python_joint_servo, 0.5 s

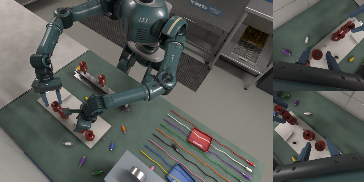R joints 91 14 -95 51 -77 58 -19, 671 -41 110, 30 40 -87, 80 -60 0, 50. L joints 85 26 -82 57 -86 64 -23, 669 130 110, 31 -39 -87, -78 -63 0, 50. Torso joints 380. Base. Camera 780 478 834, -49 -29 -82, -61 78 9
right.servo_j([1.583, 0.250, -1.662, 0.891, -1.342, 1.010, -0.336])
right.gripper.move(0.050)
left.servo_j([1.478, 0.454, -1.430, 0.999, -1.498, 1.124, -0.397])
left.gripper.move(0.050)
torso.move(0.380)
base.move(0.000, 0.000, 0.000)

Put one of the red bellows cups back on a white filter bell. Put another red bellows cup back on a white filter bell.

right.servo_j([1.547, 0.245, -1.668, 0.880, -1.354, 0.977, -0.348])
left.servo_j([1.442, 0.452, -1.437, 0.994, -1.510, 1.087, -0.407])
